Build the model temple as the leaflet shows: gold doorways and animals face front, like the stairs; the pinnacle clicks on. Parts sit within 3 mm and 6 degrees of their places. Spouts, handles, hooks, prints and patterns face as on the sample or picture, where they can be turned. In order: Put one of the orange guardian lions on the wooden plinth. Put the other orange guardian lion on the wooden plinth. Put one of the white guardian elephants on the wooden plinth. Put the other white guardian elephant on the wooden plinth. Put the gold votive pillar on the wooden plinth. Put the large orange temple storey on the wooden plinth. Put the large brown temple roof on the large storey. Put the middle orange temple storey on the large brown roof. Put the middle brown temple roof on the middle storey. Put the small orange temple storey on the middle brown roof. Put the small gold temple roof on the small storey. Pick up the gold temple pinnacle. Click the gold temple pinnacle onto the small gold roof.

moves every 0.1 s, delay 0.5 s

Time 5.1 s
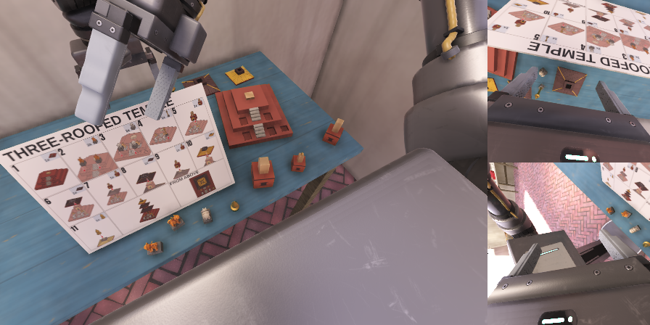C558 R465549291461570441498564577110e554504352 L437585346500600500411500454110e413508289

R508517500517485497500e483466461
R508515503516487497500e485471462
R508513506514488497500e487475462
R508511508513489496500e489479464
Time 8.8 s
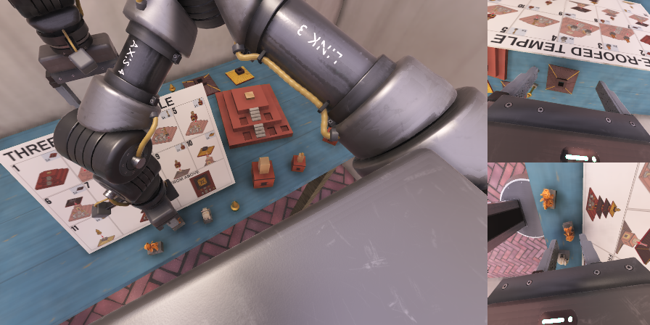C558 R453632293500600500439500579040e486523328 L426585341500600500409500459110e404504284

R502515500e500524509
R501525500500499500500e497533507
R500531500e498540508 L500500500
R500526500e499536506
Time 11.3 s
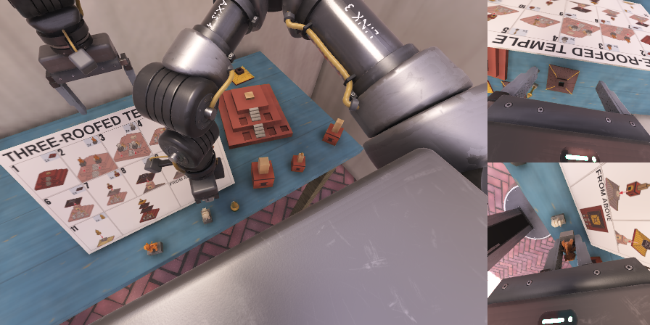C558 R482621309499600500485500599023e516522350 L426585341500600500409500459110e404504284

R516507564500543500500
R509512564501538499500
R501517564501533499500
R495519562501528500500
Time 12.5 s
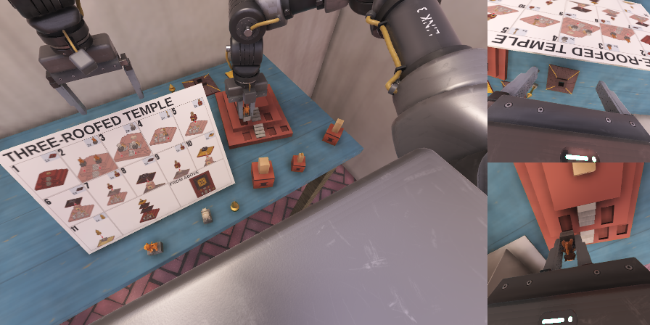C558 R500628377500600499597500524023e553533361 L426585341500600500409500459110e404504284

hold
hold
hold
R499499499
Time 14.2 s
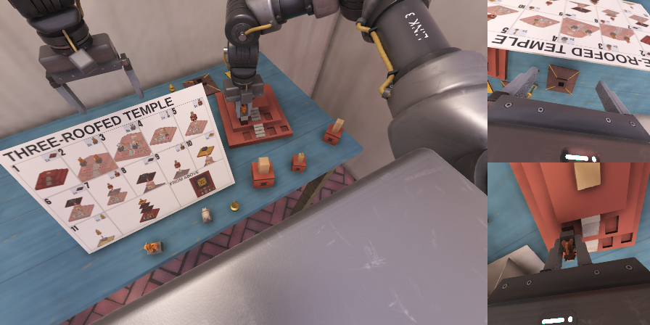C558 R498632378500600500597500525023e550535362 L426585341500600500409500459110e404504284

R500507500
R500505500
R500502500
hold
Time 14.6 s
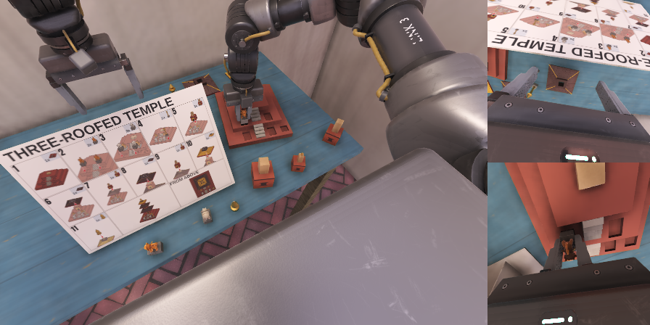C558 R498636378500600500597500525023e550538362 L426585341500600500409500459110e404504284

hold
R500502500500500500510
R500502500500500500508
hold
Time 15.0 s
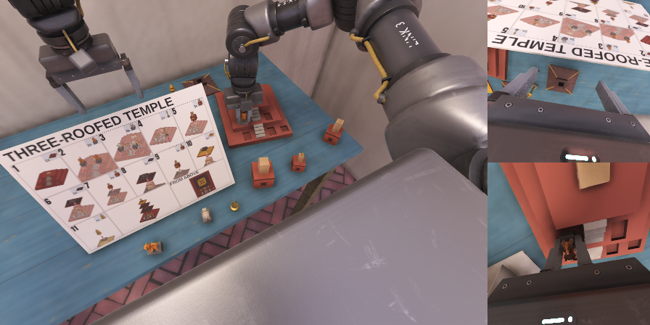C558 R498638378500600500597500525023e549539362 L426585341500600500409500459110e404504284

hold
R501500500
R501493500
R500483500
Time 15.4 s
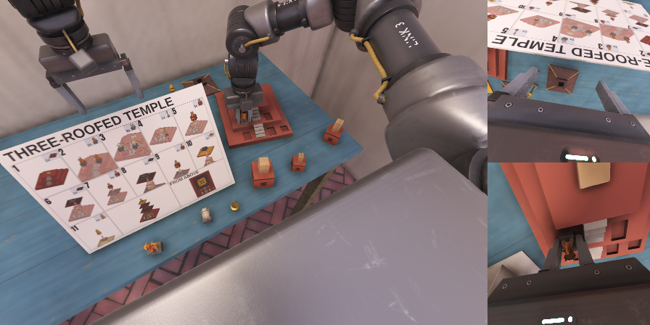C558 R498638378500600500597500525033e549539362 L426585341500600500409500459110e404504284

R500470500
R501464497500501500500
R504469487500504500500e510477496
R507478474500509500509
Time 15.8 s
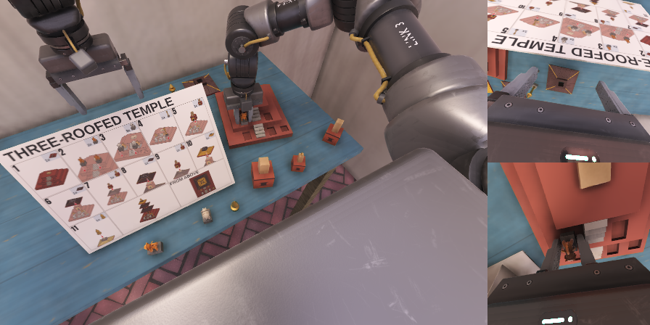C558 R498638378500600500597500525031e550539362 L426585341500600500409500459110e404504284

R511485457500516500500
R512488443500522500500
R508489435500527500500
R502490433499531500500e493492498
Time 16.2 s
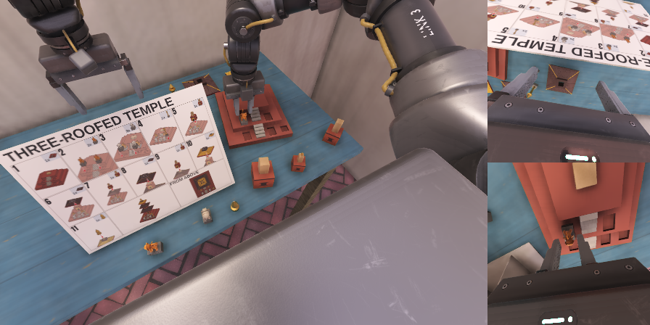C558 R499625376500600500597500523031e553530361 L426585341500600500409500459110e404504284

R493494433499536500500e475491498
R487497434499539499500e458493497
R479502435499542500500e444496495
R472507438499542500500
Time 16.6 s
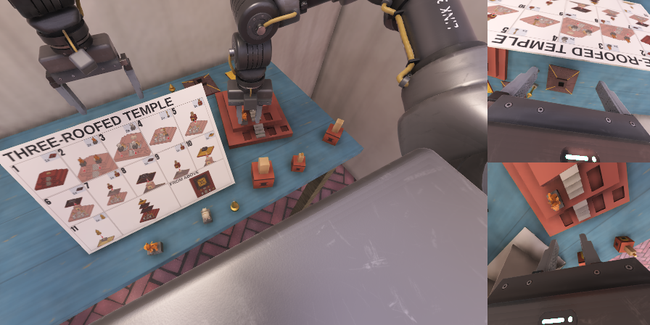C558 R503619355499600501600501493040e559527360 L426585341500600500409500459110e403504284

R466512442498541500500
R460516446498540500500
R456520453499536500500
R452523457500532500500
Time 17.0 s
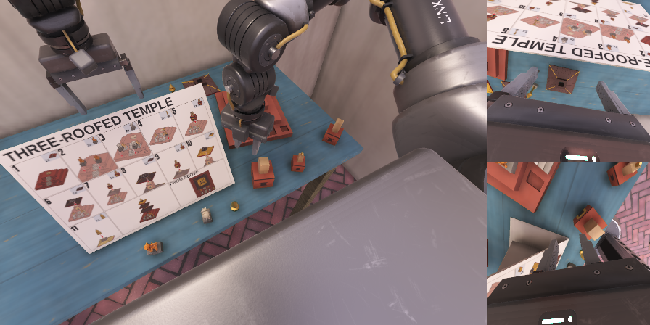C558 R499618328500600501582501442040e544524359 L426585341500600500409500459110e404504284

R449525463500527500500e441522470
R449526469499523501500e451524469
R456528477500517501500
R465528484500512501500
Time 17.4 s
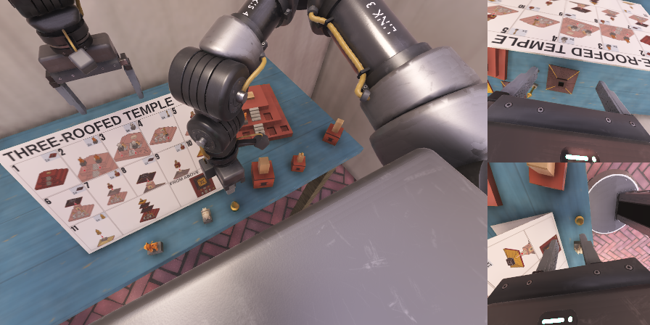C558 R483624306500600500539500408040e513528351 L426585341500600500409500459110e404504284

R478523492
R490516498
R498509500
hold
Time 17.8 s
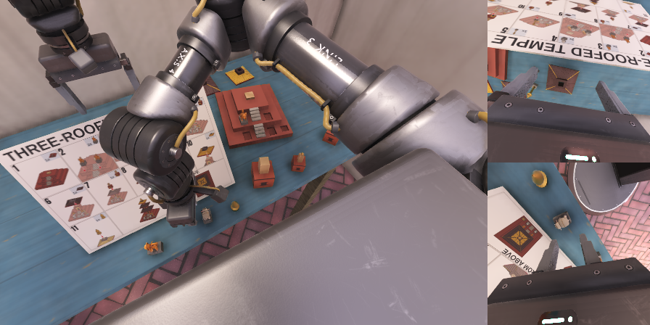C558 R463635293500600500506500400040e491538338 L426585341500600500409500459110e404504284

hold
hold
hold
hold
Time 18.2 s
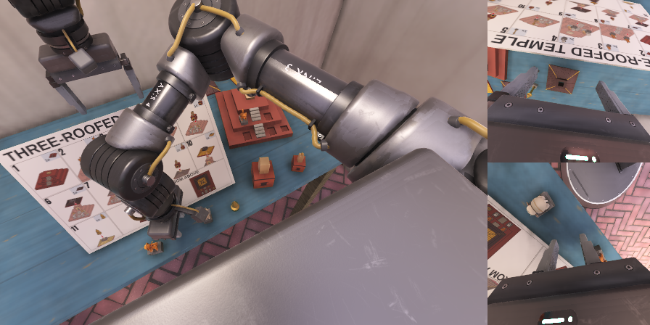C558 R457642290500600500501500400040e487545334 L426585341500600500409500459110e404504284

R501500501
hold
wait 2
R500498500 L500498500
R500493500e500492500 L500493500e500493500
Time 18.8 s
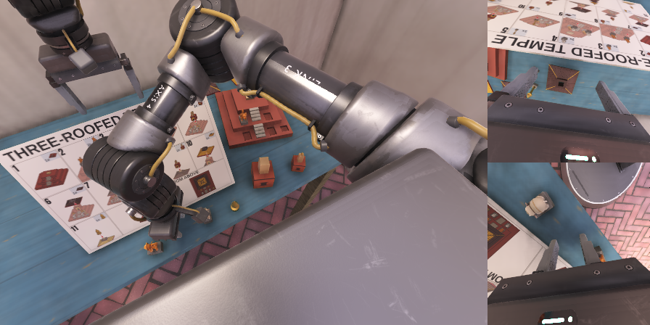C558 R457643290500600500501500400040e487545335 L426585341500600500409500459110e404504284

R500485500e500484500 L500485500e500485500
R500479500e500478500 L501479500e500479500
R500474500e500475500 L501474499e501476499
R500474500e500475500 L500474499e501476499
R501477500e500478500 L500477500e500479500
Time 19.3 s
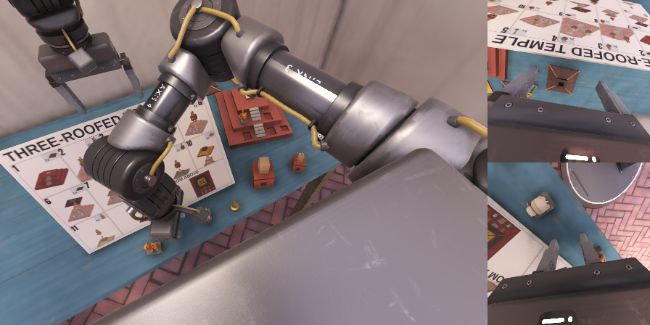C558 R457642290500600500501500400040e487545335 L426584341500600500409500459110e404504284

R500478500e500478500 L500478500e500479500
R500479500e500479500 L500479500e500479500
R500479500e500480500 L500479500e500479500
R500480499e500480500 L500480500e500479500
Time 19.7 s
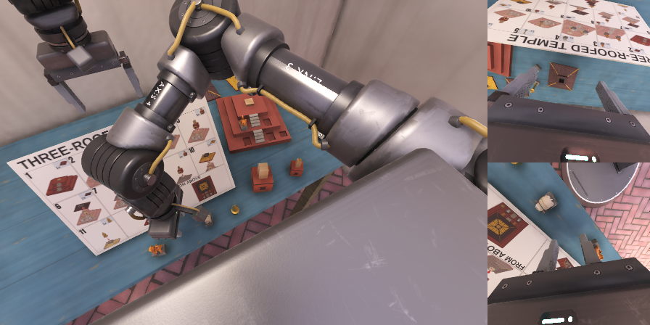C558 R457641290500600500501500400040e487544335 L426583341500600500409500459110e404503283

R500480500e500480500 L500480500e500479500
R500479500e500479500 L500479500e500479500
R500480500e500480500 L500481500e499480501
R500485500e499483499 L500485500e498482502
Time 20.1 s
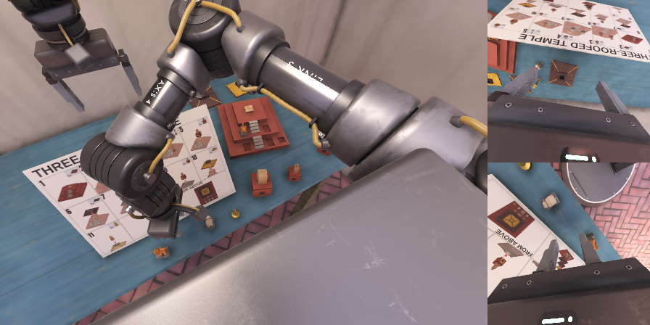C558 R457641290500600500501500400040e487544335 L426583341500600500409500459110e404503283

R500492500 L500492500
R500498500
L500500500
hold
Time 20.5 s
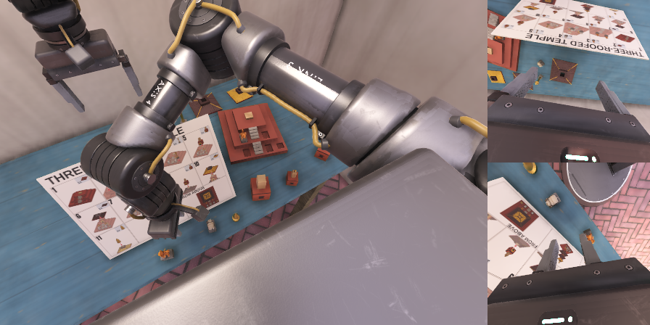C558 R457641290500600500501500400040e487544335 L426583341500600500409500459110e404504283

hold
hold
B500500507
B500500522
